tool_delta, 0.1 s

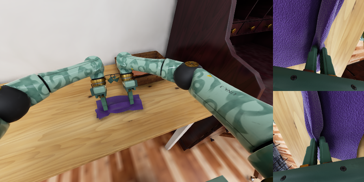R -28 423 332, 15 86 -49, -27 51 82, 7. L -160 424 293, 15 86 -48, 26 -50 -82, 9. Base. Head -14 46. Camera 1237, 0 72 70, 100 0 0

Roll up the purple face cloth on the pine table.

R500490496488500500497 L499511498511500500497 B500500500 E501500
